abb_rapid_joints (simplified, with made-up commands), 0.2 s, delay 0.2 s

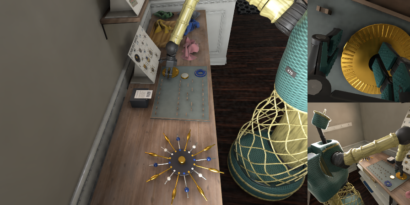R joints 131 53 2 106 -86 -29 55, 644 -566 31, 16 -6 -99, -33 -94 0, 63. Torso joints 720. Camera 869 554 966, -4 -68 -73, -97 20 -13
MoveAbsJ [130.8,52.9,1.8,105.5,-85.7,-28.6,55.2], v10, fine, tool0;
g_MoveTo 62.6;
Set_torso [720.1];

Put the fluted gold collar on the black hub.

MoveAbsJ [130.8,53.0,1.9,105.4,-85.7,-28.7,55.0], v10, fine, tool0;
g_MoveTo 39.6;
